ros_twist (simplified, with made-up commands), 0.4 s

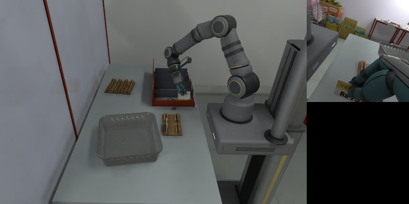R 291 -134 104, -43 17 -89, 25 97 6, 0, tips 11 33 105, 20 43 106, 5 45 105. Base. Camera 432 897 731, 1 -83 -55, -100 -2 0

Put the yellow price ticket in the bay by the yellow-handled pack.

twist: {linear: {x: -0.048, y: -0.048, z: -0.001}, angular: {x: 0.00, y: 0.03, z: -0.92}}
gripper: {position: 0.000}
thumb: {thumb_x: 0.000, thumb_y: 0.000, thumb_z: 0.000}
index: {index_x: 0.000, index_y: 0.000, index_z: 0.000}
middle: {middle_x: 0.000, middle_y: 0.000, middle_z: 0.000}
cmd_vel: {linear: {x: 0.000, y: 0.000}, angular: {z: 0.000}}
